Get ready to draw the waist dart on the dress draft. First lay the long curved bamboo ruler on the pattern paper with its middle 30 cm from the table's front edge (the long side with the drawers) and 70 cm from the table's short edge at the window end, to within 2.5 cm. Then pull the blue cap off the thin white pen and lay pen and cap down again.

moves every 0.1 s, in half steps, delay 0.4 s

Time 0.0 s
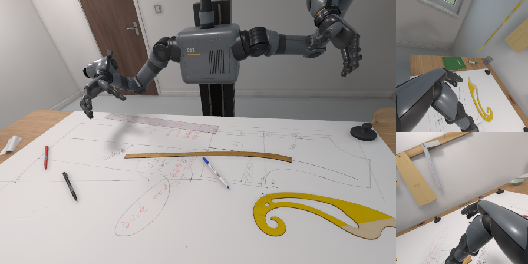C538 R413570393561548437432491427096t517487622i529606624m506607625r482607621e400604513 L588547383440548436420462547096t517513622i529394624m506393625r482393621e631570487

hold
Rm500498500
Rm500481499r501490501
Rm500456486r504458495
Ri500499500m500445464r505437468
Rm500458457r504448448
Rm500481469r501476454
Rr500496476
Rm500498494r500500492
Rm500500495
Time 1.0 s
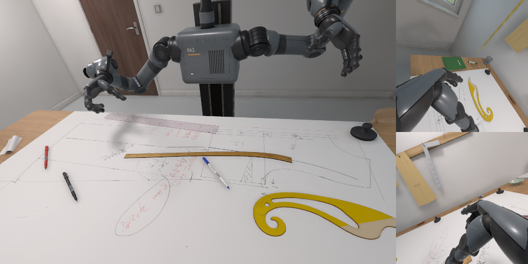C538 R413570393561548437432491427076t517487622i529605624m506554601r487551604e400604513 L588547383440548436420462547096t517513622i529394624m506393625r482393621e631570487

Lm500502500
Lm500519499r501511502
Lm500544486r504542495
Li500501500m500555464r505563468
Lm500542457r504552450
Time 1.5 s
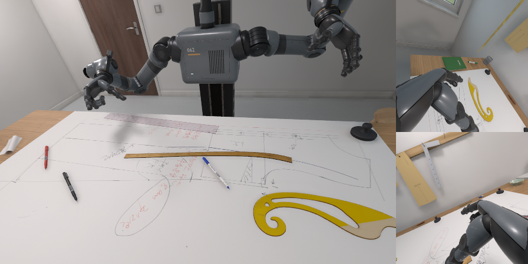C538 R413570393561548437432491427071t517487622i529605624m506544576r487540567e400604513 L588547383440548436420462547096t517513622i529394624m506393625r482393621e631570487

Lm500519469r501524456
Lr500505478
Lm500501494r500501493
Lm500500495r500500495
Lr500499496
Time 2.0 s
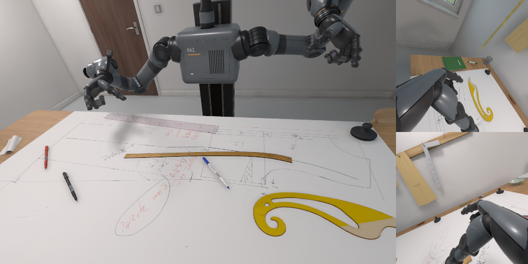C538 R413570393561548437432491427071t517487622i529605624m506544575r487540567e400604513 L588547383440548436420462546071t517513622i529395624m506455582r487460577e631570487

L496502498500502500500
L490504494500504500500
L486506490500508500500e500506482
L480508486498512498500e500514478
L472510482498514498500e500514472
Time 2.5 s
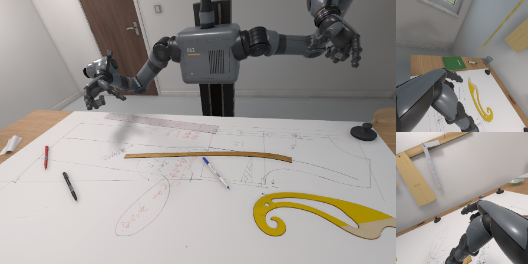C538 R413570393561548437432491427071t517487622i529605624m506544575r487540567e400604513 L588547383440548436420462547071t517513622i529395624m506456575r487460567e631570487

L464512481498516498500e499512468
L456514479498520498500e499516464
L450516477498524496500e499518460
L444514477496526494500e497516454
L436514475496528494500e497516450
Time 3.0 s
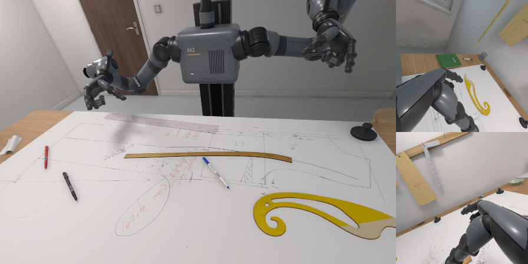C538 R413570393561548437432491427071t517487622i529605624m506544575r487540567e400604513 L582549380435548441425463554071t517513622i529395624m506456575r487460567e632572482

L426516477494532492500e493514444
L420516477492534490500e491512440
L414514481492534488500e491508438
L410514483492536486500e489502434
L406514488490538484500e485498430
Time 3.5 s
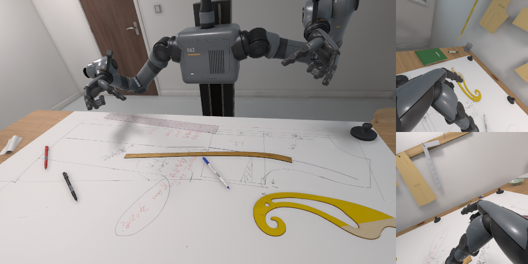C538 R413570393561548437432491427071t517487622i529605624m506544575r487540567e400604513 L566554374425550457438469572071t517513622i529395624m506456575r487460567e631576471

L402516492488540482500e483496430
L402516498486540480500e481490432
L404516502484540478500e481484436
L406518506482540476500e477478436
L410522507482538474500e477474438
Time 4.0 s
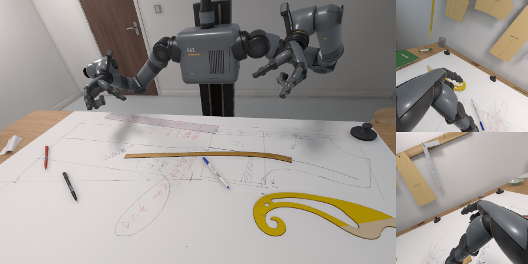C538 R413570393561548437432491427071t517487622i529605624m506544575r487540567e400604513 L542558371421558479463483591071t517513622i529395624m506456575r487460567e628577453

L418526509482538472500e477468442
L426526509480536470500e477462446
L434528509478534470500e477458452
L444530509478534470500e479454460
L452530507480532470500e481454464
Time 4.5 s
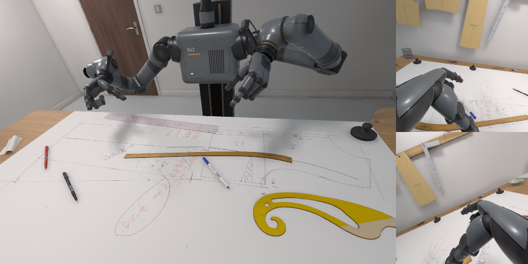C538 R413570393561548437432491427071t517487622i529605624m506544575r487540567e400604513 L515565373434575497500504600071t517513622i529395624m506456575r487460567e621569432

L464532505479530468500e479452468
L474532500477528468500e482448474
Re500500498 L482530496478524470500e484448480
L492528492480522470500e486448486
L500526488482520470500e488450490
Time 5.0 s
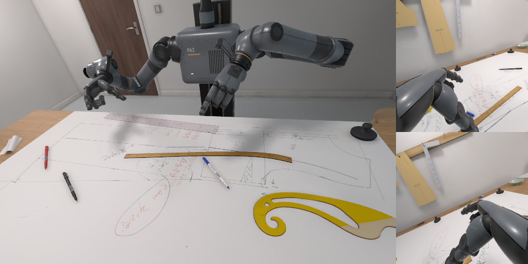C538 R413570393561548437432491427071t517487622i529605624m506544575r487540567e400604513 L502573375455589497530518593071t517513622i529395624m506456575r487460567e615560423

L506522486482518472500e488452494
L510520486482516474500e490456498
L514516484484514476500e490460500
L518514482486512478500e494462504
L520510482486512478500e492464504
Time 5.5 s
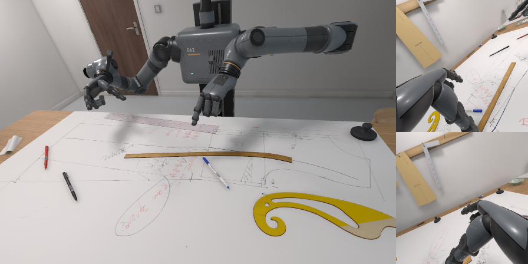C538 R413570393561548437432491427071t517487622i529605624m506544575r487540567e400604513 L500581372480597485555524580071t517513622i529395624m506456575r487460567e611546418

L522508484488510480500e496470506
L522506484490508484500e498474508
L520506486490506486500e498476508
L518504486492504486500e496480504
L516502488494504488500e498484504
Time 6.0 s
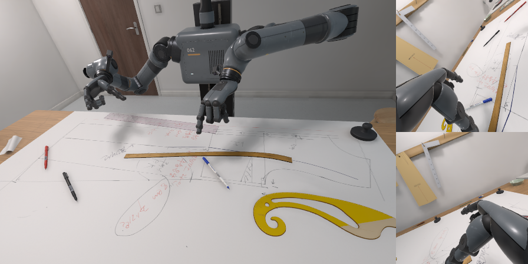C538 R413570393561548437432491427071t517487622i529605624m506544575r487540567e400604513 L504585367498596472569521569071t517513622i529395624m506456575r487460567e609535418

L514500490494504490500e498486504
L510500494496502494500e500490504
L506500498498502496500e500494504
L504500498
hold
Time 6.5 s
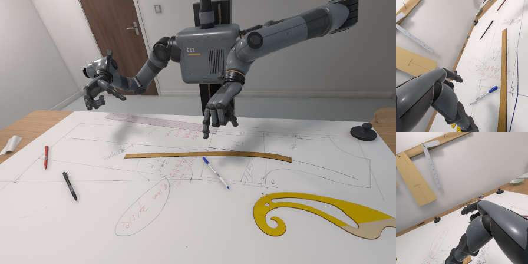C538 R413570393561548437432491427071t517487622i529605624m506544575r487540567e400604513 L510586363509593464576518563071t517513622i529395624m506456575r487460567e608529420

hold
hold
Rt500504501i499491501 L496510494t500496501i499509501
Rt500510502i499485502 L494520484502500498500t500490502i499515502
Rt500511501i499485497 L490528476506500498500t500489501i499515497
Rt500511500i499487491 L488534472506500498500t500489500i499513491
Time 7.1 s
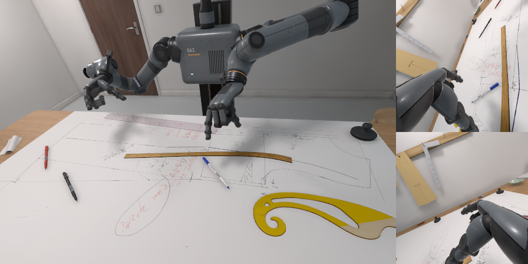C538 R413570393561548437432491427071t517487622i529605624m506544575r487540567e399604513 L511586362510592463576517562071t517513622i529395624m506456575r487460567e608528421

Rt500510496i499488486 L485540468506500498500t500490496i499512486
Rt500512489i499489488 L485542466506500498500t500488489i499511488
Rt500513485i499490493 L487540468506500498500t500487485i499511493
Rt500511488i500497497 L488536470504500498500t500489488i500503497
Rt500510493i500497499 L488532472504500498500t500490493i500503499
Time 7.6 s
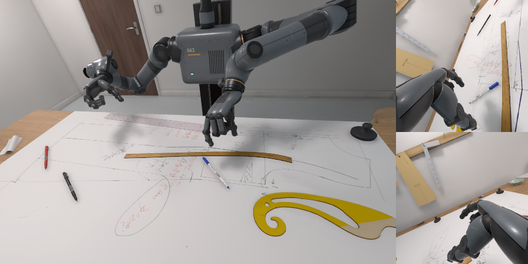C538 R413570393561548437432491427047t517501623i527584619m506544575r487540567e399605513 L508593357512593466577513563047t517499623i527416619m506456575r487460567e603531414

Rt500500501i500497499 L490530476t500500501i500503499
Rt500505499i499489497m500500498r500501498 L492524480502500500500t500495499i499511497m500500498r500500498
Ri500498500m500499500r500501500 L494518484502500498500i500502500m500501500r500499500
Rt501507497i500496499m500500499r500500499 L496514488502500498500t501493497i500503499m500500499r500500499
Rt500501500i500504502m500500501r500500501 L498510492t500499500i500496502m500500501r500500501
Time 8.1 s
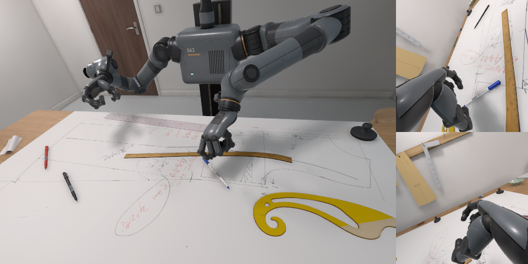C538 R413570393561548437432491427024t517519608i526573609m506544575r487540567e399604513 L505603348514595471577508564023t517481608i526427609m506456575r487460567e596535408

L498506496i500497501
hold
hold
hold
L500518498t500496499i500502500
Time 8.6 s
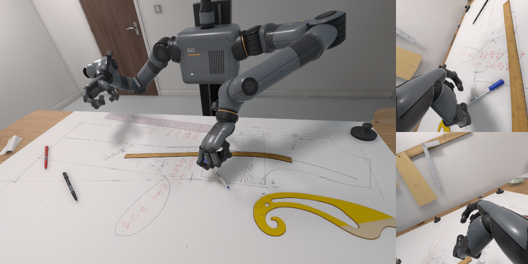C538 R413570393561548437432491427016t518524607i526568608m506544574r487540566e399604513 L503607345515595473577506564015t518476607i526432608m506456574r487460566e593537406

L502536498t501495499i500504499m500500499r500500499
L502542498t500498500i500502500m500500501r500500501
L500536498t500499500i500502500m500500501r500501500
L500528500t500493498i499508498m500500498r500500498
L500520500t500499500i500502500m500500499r500500499
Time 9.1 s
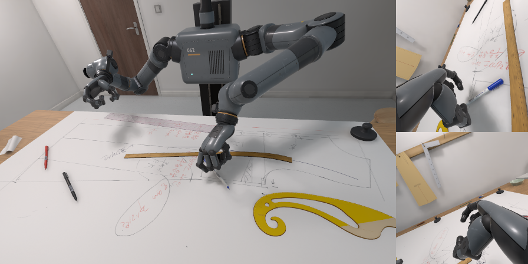C538 R413570394561548437432491427019t517522608i526570609m506544575r487541567e399604513 L503610345515595473577506564017t517477608i526430609m506456575r487460567e593538405

L500508500t500496499i499505499m500500499
Lt499503501i500497501m500500501r500500501
Lt500502501m500500501r500500501
Li500497501
L500500500t500499501i500502501
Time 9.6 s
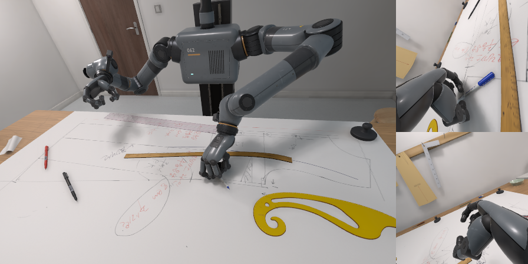C538 R413570393561548437432491427019t517522608i526570609m506544575r487541567e399605513 L503618344515595473577506564008t518471607i526436608m506456574r487460565e592542404

Lt500495500i500504501
Li500505500
Li500505500
Li500505500
Lt500499500i500505500
Lt500498500i500505500
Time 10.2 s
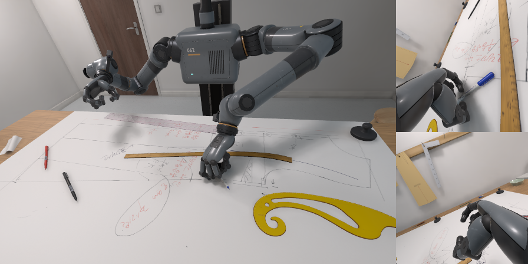C538 R413570393561548437432491427019t517522608i526570609m506544575r487541567e399605513 L503618344515595472577507564007t517471608i525437609m506456575r487460566e592542404

Lt500497500i500505500
Lt500496500i500505500
Lt500496500i500504500
Lt500500499i500501499
Lt501495498i500505497m500500499r500500499
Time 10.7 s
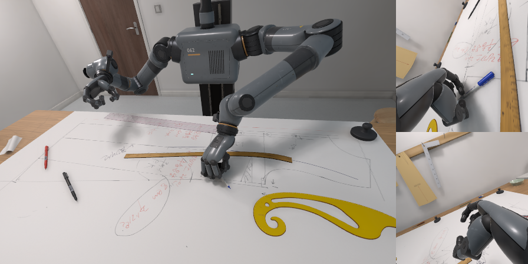C538 R413570393561548437432491427019t517522608i526570609m506544575r487541567e399605513 L503618344515595472577507564001t517468608i525444609m506456575r487460566e592542404

Lt501495497m500500497r500500498
L500494500i500505497r500500497
L500486500t501494498i500506497m500500497e500488502
L500478500t501493497m500500497r500500498e502484504
L500470500i499507496m500500497r500500497
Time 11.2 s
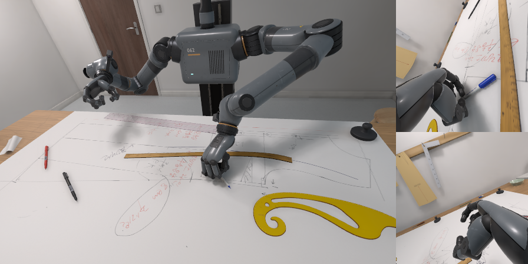C538 R413570393561548437432491427019t517522608i526570609m506544575r487541567e399605513 L503618344515595472577507564000t517466608i524448609m506456575r487460566e592542404

L502466500m500500497
L500462500m500500497r500500497
L500466500m500500497r500500497
L500472500m500500497
L500486500
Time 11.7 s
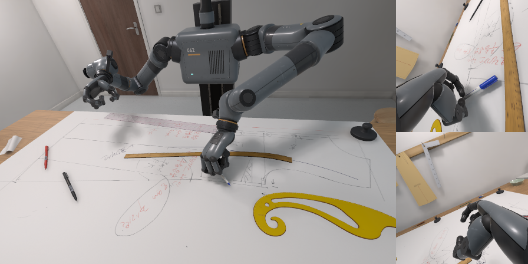C538 R413570393561548437432491427019t517522608i526570609m506544575r487541567e400605513 L503614344515595472577507564000t517465608i524448610m506456570r487460562e592539405

L500496500m500499498r500499498
hold
hold
R518508496504496504500 L516494496498494502500r500498499
R540518489508494508500 L532486489494486504500
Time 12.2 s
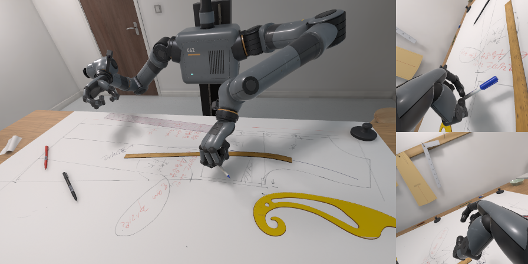C538 R413570393561548437432491427019t517522608i526570609m506544575r487541567e400604513 L503606344515595472577507564000t517465608i524448610m506456565r487460559e593536406

R560526483510490514500 L548478483490478506500
R574534479514486518500 L560472477488474508500
R584540475516486520500e477478452 L566470475486470510500
R590542475516484520500e481480440 L568470475484468510500
R592542473518484520500e483478428 L570468475484468508500
R592542473518484520500e489480418 L570468475484468508500m500500499
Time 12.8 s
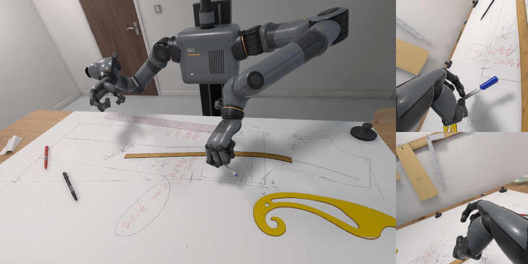C538 R422575391561556444437491423019t517522608i526570609m506544575r487541567e396601509 L511602341515594469568513572000t517465608i524448610m506455564r486457556e599535410

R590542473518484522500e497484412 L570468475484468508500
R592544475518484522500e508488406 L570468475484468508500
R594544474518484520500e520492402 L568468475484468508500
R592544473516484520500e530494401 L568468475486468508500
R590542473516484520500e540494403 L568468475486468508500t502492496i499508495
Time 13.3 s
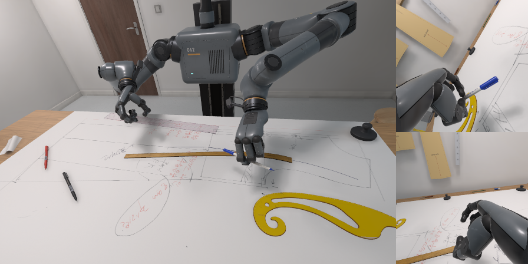C538 R444586384556573461449494414019t517522608i526570609m506544575r487541567e392597493 L528595335516591462546528585000t517465608i524448610m506455564r486457556e606533416

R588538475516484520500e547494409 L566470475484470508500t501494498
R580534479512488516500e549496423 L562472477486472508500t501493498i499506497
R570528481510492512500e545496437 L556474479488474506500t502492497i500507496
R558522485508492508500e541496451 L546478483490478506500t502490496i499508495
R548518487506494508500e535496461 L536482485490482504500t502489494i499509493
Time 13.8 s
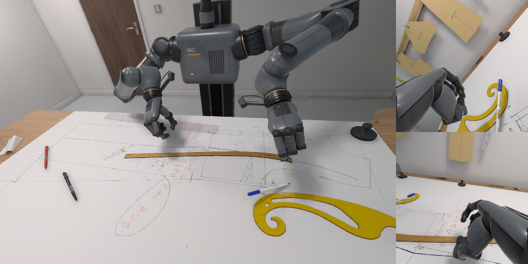C538 R471600377543589485465501407019t517522608i526570609m506544575r487541567e400594462 L548585326521586454513544589000t517462606i524452607m506455563r486457556e612532423

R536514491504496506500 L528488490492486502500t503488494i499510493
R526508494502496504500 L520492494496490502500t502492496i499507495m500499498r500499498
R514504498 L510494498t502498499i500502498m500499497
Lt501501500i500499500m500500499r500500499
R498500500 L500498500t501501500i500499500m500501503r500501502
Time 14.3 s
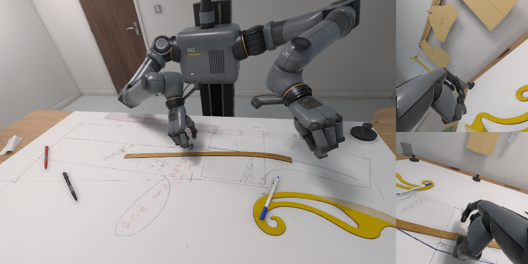C538 R486607372535593495471506405019t517522608i526570609m506544575r487541567e409593450 L561579321525583451493552585000t516460606i524452608m506455563r486457556e613532424

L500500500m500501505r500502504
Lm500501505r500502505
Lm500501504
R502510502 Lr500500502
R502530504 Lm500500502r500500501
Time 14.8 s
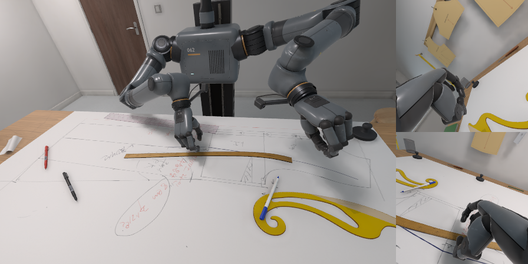C538 R489608372534594497473507404019t517522608i526570609m506544575r487541567e412593448 L563578320526583450489554584000t516461607i524450608m506455562r486457555e613532424

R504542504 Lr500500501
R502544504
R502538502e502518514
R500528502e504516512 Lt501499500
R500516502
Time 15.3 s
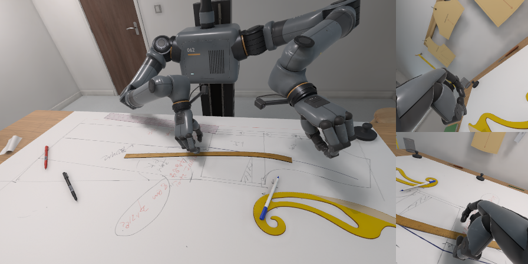C538 R489611372534594497473507404019t517522608i526570609m506544575r487541567e412594449 L563578320526583450489554584000t516461607i524450608m506456568r487459560e613532424

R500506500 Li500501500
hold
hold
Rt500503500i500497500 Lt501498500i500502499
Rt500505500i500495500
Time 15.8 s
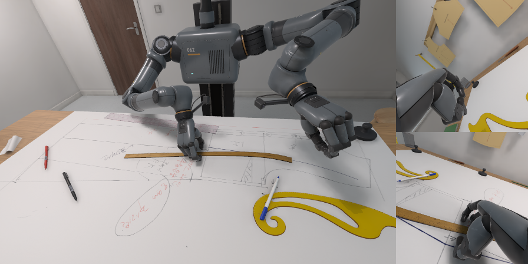C538 R490620372534594497473507404019t517522608i526570609m506544575r487541567e412597452 L563578320526583450489554584000t517461607i524450608m506456569r487459561e613532424

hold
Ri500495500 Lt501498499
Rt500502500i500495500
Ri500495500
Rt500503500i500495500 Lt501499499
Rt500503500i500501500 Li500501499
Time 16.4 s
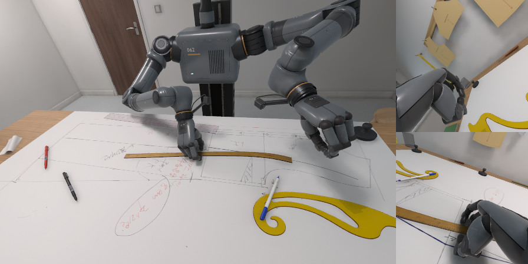C538 R490620372534594497473507404012t517526608i526566609m506544575r487541567e412597452 L563578320526583450489554584000t517461607i524450608m506456569r487459561e613532424

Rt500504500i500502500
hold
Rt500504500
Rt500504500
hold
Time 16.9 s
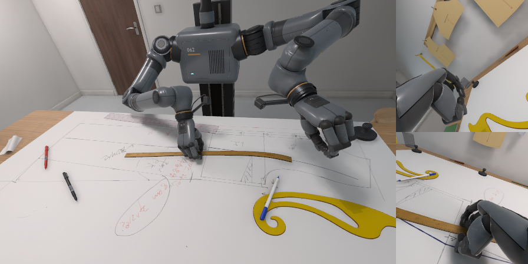C538 R490620372534594497473507404007t517529608i525561609m506544575r487541567e412597452 L563578320526583450489554584000t517461607i524450608m506456569r487459561e613532424

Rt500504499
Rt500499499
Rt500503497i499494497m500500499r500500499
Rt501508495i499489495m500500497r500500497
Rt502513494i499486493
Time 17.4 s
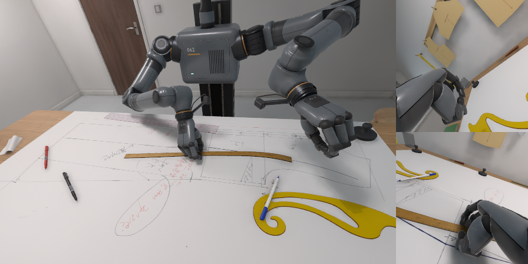C538 R490620372534594497473507404004t518533608i525563609m506544575r487541567e412597452 L563578320526583450489554584000t517461607i524450608m506456569r487459561e613532424

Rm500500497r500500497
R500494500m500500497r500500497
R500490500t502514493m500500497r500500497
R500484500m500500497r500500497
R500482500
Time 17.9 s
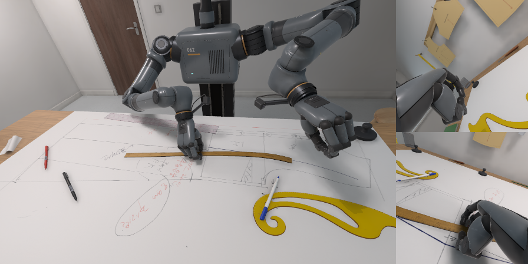C538 R490620372534594497473507404004t517533608i525562609m506544572r487541564e412597452 L563578320526583450489554584000t517461607i524450608m506456569r487459561e613532424

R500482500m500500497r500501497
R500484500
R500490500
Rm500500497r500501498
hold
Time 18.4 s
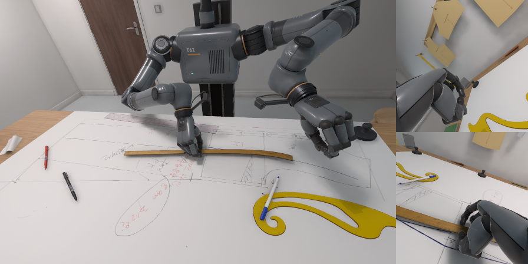C538 R490617372534594497472507404004t517533608i525561609m506544568r487541560e412596451 L563578320526583450489554584000t517461607i524450608m506456569r487459561e613532424

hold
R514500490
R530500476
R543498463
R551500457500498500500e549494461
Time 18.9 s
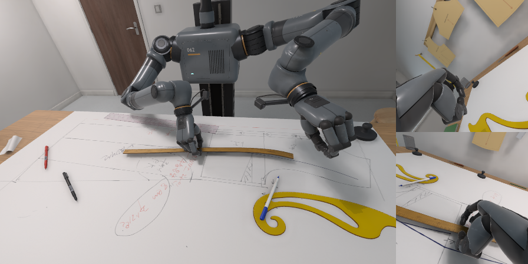C538 R490615372534594497473507404004t517533608i525561609m506544564r486542556e412595450 L563578320526583450489554584000t517461607i524450608m506456569r487459561e613532424

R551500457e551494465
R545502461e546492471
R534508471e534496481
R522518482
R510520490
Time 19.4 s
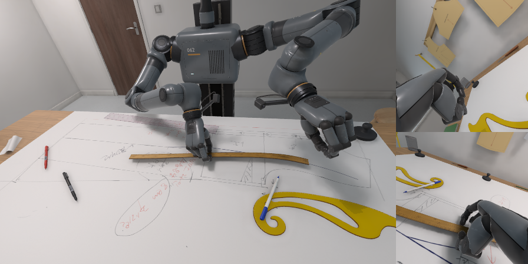C538 R500615363534594498473507404004t517533608i525561609m506544563r486542556e420594443 L563578320526583450489554584000t517461607i524450608m506456569r487459561e613532424

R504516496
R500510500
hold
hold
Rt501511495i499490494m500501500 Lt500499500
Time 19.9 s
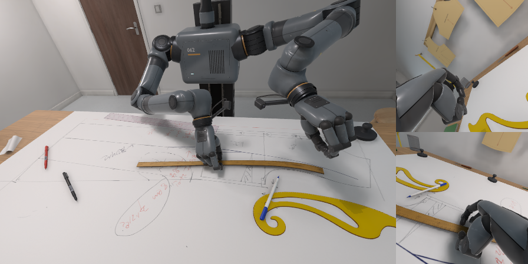C538 R506618357534594498473507404004t517533608i525561609m506544563r486542556e428593438 L563578320526583450489554584000t517461607i524450608m506456569r487459561e613532424

Rt501504498i500496498 Lt500504501i500495501m500500502r500500502
Rt500499500i500501500m500499500 Lt500511501i501486501m500500504r500501504
Rt500498500m500499500 Lt501514499i502481501m500500506r500501505
Rt500497500i500503500 Lt500513500i501484500
Rt500495500i501505500m500500503r500499502 Lt500509501r500500502
Rt500491500i501508500m500500506r500499505 Lt500504501i500497500
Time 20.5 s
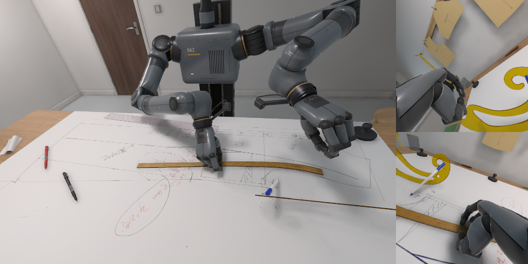C538 R506619357534594497473507404004t517532608i525561609m506545563r486542556e428593438 L563578320526583450489554584000t517463607i524448609m506456570r487459562e613532424

Rm500500506r500500506
Rm500500506r500499506
Rm500500506r500499505
R500498500r500499504 L498500500500498500500
R500482500 L496504502502494502500
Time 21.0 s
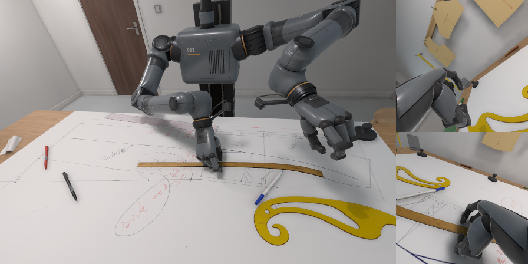C538 R506619357534594497473507404014t517525608i526568609m506543568r487541560e428593438 L563578320526583450489554584019t517478608i526429609m506456575r487460566e613532424

R498464500 L490510502504488504500
R490444496502498498500 L486516504506480508500
R478432488e492476488 L480522506510474510500
R452432475506494496500e484476492 L478524506512472510500
R431440463508490492500e476474496 L476524506512470510500
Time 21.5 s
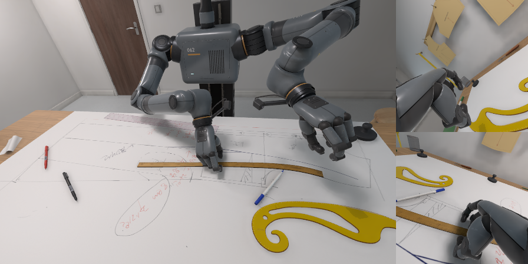C538 R506617357534594497473507404018t517522608i526571609m506543574r487540566e428593438 L563579321527584452486553584019t517478608i526429609m506456575r487460566e612532423

R421446457510488490500e476474498 L476526508512468510500
R421452459508488490500 L478526508514468510500
R429458463508490490500 L480526506514468510500
R439464467506492492500 L480526508512468510500
R450468473504494494500 L478528508512470510500
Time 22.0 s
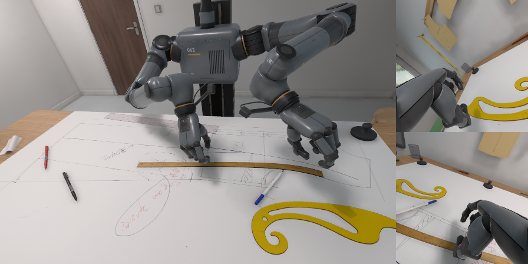C538 R492599351539592505481513403018t517522608i526571609m506543574r487540566e423585435 L557586323529591470457540581019t517478608i526429609m506456575r487460566e602534412

R458476477504496496500 L478526508512470512500
R468480483504496496500 L478526506512470512500
R478486488 L480526508512470510500
R488492494 L480528508512470510500
R496498500500500500500 L480528508512470510500
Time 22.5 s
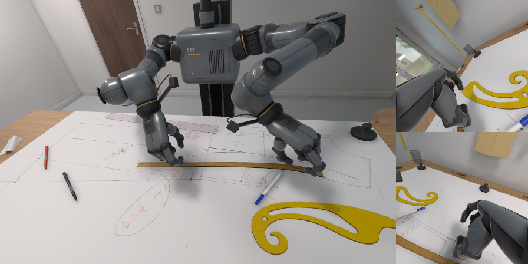C538 R477589343545588513489520403018t517522608i526571609m506543574r487540566e420578434 L551594326525596490432525569019t517478608i526429609m506456575r487460566e591538404

L480528508512474510500
L480526508510478508500
L484524506508482506500
L486520506506484506500
L490514506504488504500
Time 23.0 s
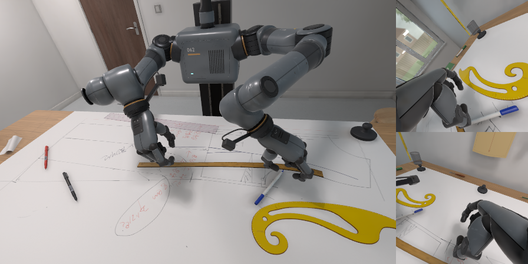C538 R474587341546588514491521403018t517522608i526571609m506543574r487540566e420576433 L546601329517598506415512551019t517478608i526429609m506456575r487460566e582543399

L494510504502492504500
R500500500 L496506502
hold
hold
hold
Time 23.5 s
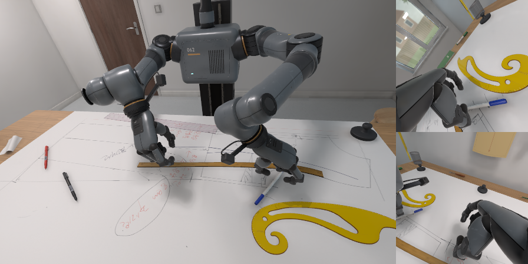C538 R474587341546588514490521403018t517522608i526571609m506543574r487540566e420576433 L542606331511598514408504538019t517478608i526429609m506456575r487460566e575547397

L502504504500506500500t500497500i500502500
L504512510500512500500t501496499i500504499m500500499
L504518514500518500500t500498500i500502500m500500501
L504520516500522500500t500499499i500502499m500501500
L504520516500520500500t500494498i499506497m500500498r500500498
L504522512500516500500t500498500i500502500m500500499r500500501
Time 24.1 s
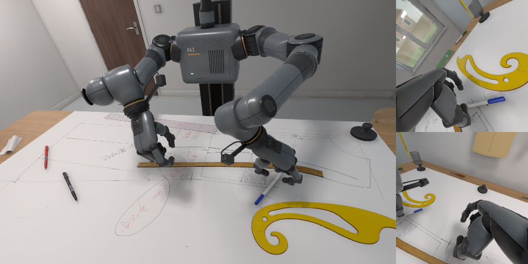C538 R474587341546588514490521403018t517522608i526571609m506543574r487540566e420576433 L542608332510598514409503541016t517476608i526431609m506456575r487460566e577548397

L502528508500512500500t500497499i500504499m500500499r500500499
L502532506t500502501i500498502m500500501r500500501
L500526502m500500501
L500518500
L500510500
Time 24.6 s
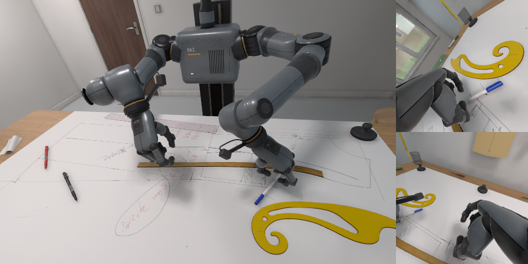C538 R474587341546588514490521403018t517522608i526571609m506543574r487540566e420576433 L543614335513598512417504556009t517472607i526435608m506456574r487460566e583549399

hold
hold
Lt500498500i500503500
Lt500495500i500505500
hold
